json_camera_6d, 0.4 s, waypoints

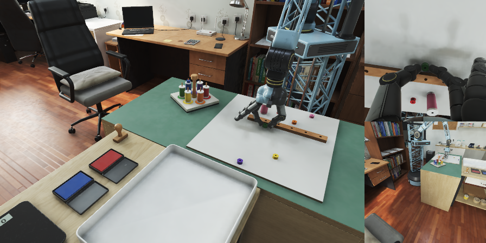R 359 4 1009, 2 83 56, -89 -24 38, 16, tips 0 -21 175, 30 117 163, 0 18 177, -30 114 166. Base. Camera 1390, -2 -83 -56
{"arm": {"position": [0.359, 0.004, 1.009], "rotation": [-0.447, 0.506, -0.738, -0.895, -0.236, 0.379], "gripper": 0.016, "thumb": [0.000, -0.021, 0.175], "index": [0.030, 0.117, 0.163], "middle": [0.000, 0.018, 0.177], "ring": [-0.030, 0.114, 0.166]}, "base": [0.000, 0.000, 0.000]}

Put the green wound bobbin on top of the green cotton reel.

{"arm": {"position": [0.321, -0.081, 0.987], "rotation": [-0.534, 0.478, -0.698, -0.846, -0.286, 0.451], "gripper": 0.001, "thumb": [0.000, -0.020, 0.175], "index": [0.030, 0.113, 0.165], "middle": [0.000, 0.016, 0.177], "ring": [-0.030, 0.117, 0.164]}, "base": [0.000, 0.000, 0.000]}
